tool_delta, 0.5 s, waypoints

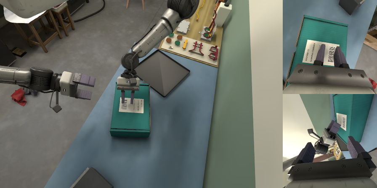R -165 517 334, 95 31 -1, -31 95 0, 94. L -15 596 333, -2 67 -74, -100 -1 1, 28. Base. Camera 723, 7 85 53, 100 -8 0

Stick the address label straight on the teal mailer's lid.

R499500500 L511482394499500499565 B500500500
